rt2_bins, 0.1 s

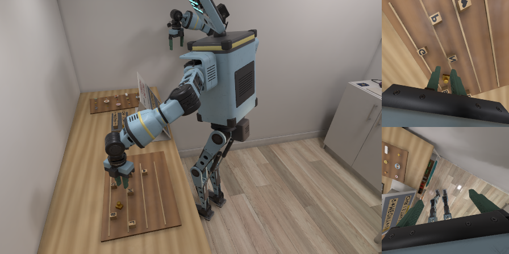R 481 -187 356, 0 0 -100, 0 -100 0, 110. L -2 785 86, -1 0 -100, -97 -22 0, 25. Base. Camera -632 1200 849, 48 -68 -56, -81 -58 2

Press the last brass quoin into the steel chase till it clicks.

0 128 128 128 128 128 128 0 128 128 128 128 128 128 198 124 139 128
